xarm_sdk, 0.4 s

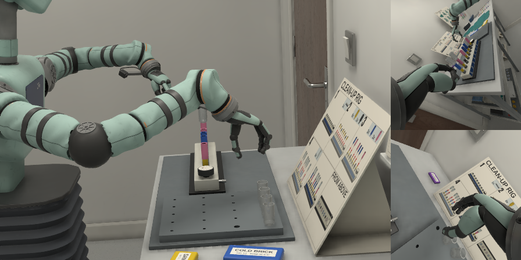R 645 -208 129, 6 2 -100, 95 31 7, 43, tips 13 12 104, 20 67 105, 6 68 105. L 429 287 145, 17 -20 -97, -62 74 -26, 0, tips 28 -65 80, 24 -92 102, 5 -34 53. Base. Camera 549 -1659 576, -2 97 -26, 100 0 -7
right.set_servo_cartesian([645.4, -208.3, 129.2, 176.1, -0.1, 108.1])
right.set_gripper_position(457)
right.move_thumb(13.2, 11.6, 104.5)
right.move_index(20.3, 67.2, 105.4)
right.move_middle(5.6, 67.8, 104.8)
left.set_servo_cartesian([428.5, 287.2, 144.6, -165.0, -0.1, -140.0])
left.set_gripper_position(0)
left.move_thumb(27.7, -65.5, 79.6)
left.move_index(24.2, -92.2, 102.1)
left.move_middle(4.5, -33.6, 53.5)
base.move(0.0, 0.0, 0.0)

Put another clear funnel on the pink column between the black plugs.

right.set_servo_cartesian([663.4, -260.8, 109.6, 176.0, 0.1, 108.0])
right.set_gripper_position(459)
right.move_thumb(13.2, 11.4, 104.5)
right.move_index(20.3, 67.4, 105.4)
left.set_servo_cartesian([428.5, 287.1, 144.7, -165.0, 0.0, -140.0])
left.move_thumb(27.8, -66.4, 79.3)
left.move_index(24.4, -92.1, 102.0)
left.move_middle(4.5, -34.1, 53.2)
